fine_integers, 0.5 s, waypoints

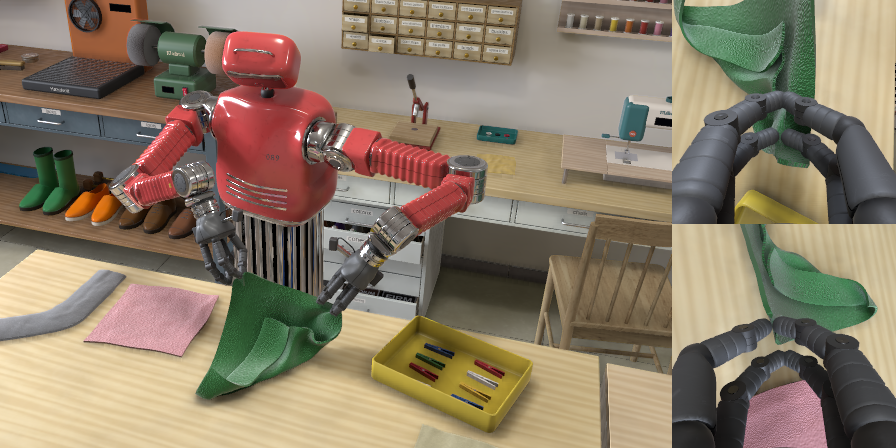R 515 221 156, 19 55 -82, 97 3 24, 0, tips 17 -18 145, 18 -1 144, -18 4 147, -18 -5 148. L 465 446 135, 25 -51 -82, -95 -30 -10, 0, tips 18 4 146, 18 -5 147, -18 -12 144, -18 5 143. Camera 1613 1100 1074, -76 -43 -49, -50 87 2
51507,22106,15592,-18628,-20725,-8150,16,1678,-1755,14487,1842,-139,14424,-1842,443,14737,-1842,-464,14758,46516,44552,13524,22051,-16665,7787,0,1849,367,14621,1842,-536,14738,-1842,-1183,14404,-1842,535,14280

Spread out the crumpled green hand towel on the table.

50403,22080,17944,-18791,-20516,-8043,0,1799,787,13225,1842,-3452,11830,-1842,-3601,11590,-1842,3599,11595,45964,44914,16121,21331,-17604,7613,0,1849,-2387,12714,1842,3614,11572,-1842,2042,12431,-1842,-2465,12325
